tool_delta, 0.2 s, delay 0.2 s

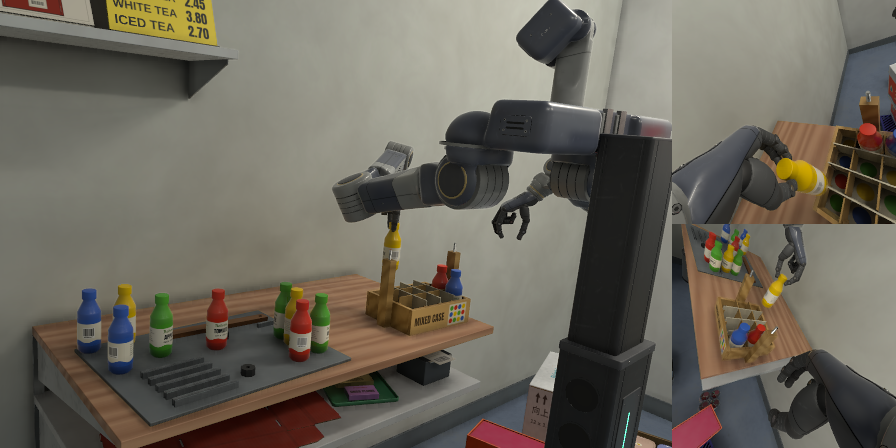R 559 315 1702, 0 100 0, -99 0 16, 38, tips 15 21 124, 24 73 125, 7 73 125, -9 40 66, -21 39 60. L 190 298 1613, 0 100 -1, -3 -1 -100, 23, tips 15 -28 124, 24 -67 125, 6 -65 125, -10 -42 56, -22 -42 51. Base. Camera 564, 1 19 98, 100 -8 0

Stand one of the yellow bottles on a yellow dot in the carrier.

R500500500500500500501t500500500i500499500m500499500r500500499l500500499 L588445512501501523485t502487497i499507498m500506498r500500500l500500500 B500500500
